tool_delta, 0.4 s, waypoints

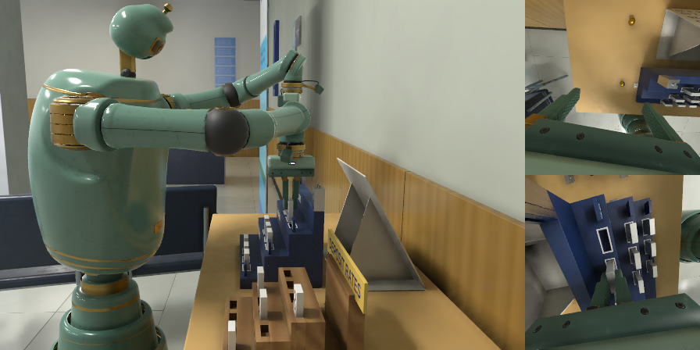R 71 272 1147, 0 100 0, -100 0 -5, 11. L 94 119 1504, 0 100 0, -13 0 -99, 110. Base. Camera 441, 0 17 99, 100 -1 0

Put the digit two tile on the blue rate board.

R500500509500500500489 L500500500 B500500500
